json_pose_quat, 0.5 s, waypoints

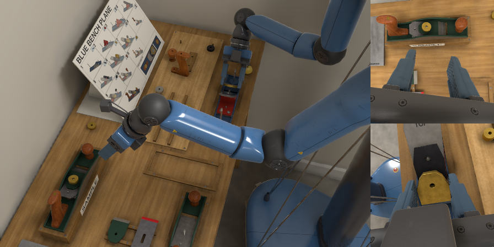R 359 -254 68, 16 69 -71, 98 -22 1, 50. L 695 161 253, 57 -5 -82, -38 -90 -21, 50. Base. Camera 455 839 1269, 4 -60 -80, -100 -6 0
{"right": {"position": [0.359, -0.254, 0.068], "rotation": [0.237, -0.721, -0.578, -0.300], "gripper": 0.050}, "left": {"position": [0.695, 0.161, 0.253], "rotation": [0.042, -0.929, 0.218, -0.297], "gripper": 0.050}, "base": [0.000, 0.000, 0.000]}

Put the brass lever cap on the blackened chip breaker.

{"right": {"position": [0.362, -0.243, 0.062], "gripper": 0.044}, "left": {"rotation": [0.038, -0.929, 0.219, -0.297]}}
